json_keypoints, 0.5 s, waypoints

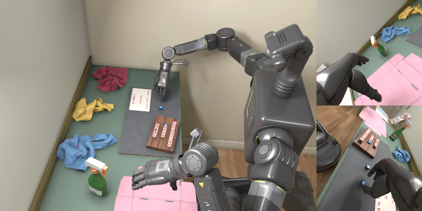R 467 -299 55, 0 1 -100, 1 100 1, 16, tips 15 25 124, 15 68 125, 7 44 74, -10 40 66, -21 39 60. L 377 348 276, 0 0 -100, -100 0 0, 96, tips 15 12 123, 21 -106 124, 4 -106 125, -13 -107 122, -28 -104 102. Base. Camera 337 762 1014, 10 -71 -70, -97 -22 8
{"right": {"points": [467.6, -300.3, 174.6, 467.0, -316.9, 54.4, 467.2, -281.3, 54.8], "thumb": [14.9, 25.4, 124.2], "index": [14.8, 68.4, 125.1], "middle": [6.6, 43.6, 74.2], "ring": [-9.6, 40.3, 66.1], "little": [-20.9, 39.2, 59.5]}, "left": {"points": [377.5, 348.5, 396.0, 319.3, 348.4, 276.1, 435.3, 348.4, 275.9], "thumb": [15.0, 12.0, 123.1], "index": [21.1, -105.7, 124.2], "middle": [4.0, -106.2, 125.3], "ring": [-12.6, -106.9, 121.5], "little": [-28.2, -104.4, 102.2]}, "base": [0.0, 0.0, 0.000]}

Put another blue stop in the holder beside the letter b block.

{"right": {"points": [467.4, -300.7, 147.2, 468.4, -318.9, 27.3, 467.7, -283.4, 27.2], "thumb": [14.8, 24.9, 124.2], "index": [14.6, 68.0, 125.1], "middle": [6.6, 43.4, 74.0], "ring": [-9.7, 40.5, 66.1], "little": [-20.7, 39.1, 59.5]}, "left": {"points": [376.9, 348.8, 396.0, 318.7, 348.7, 276.1, 434.7, 348.7, 275.9]}, "base": [-0.1, -0.2, 0.000]}
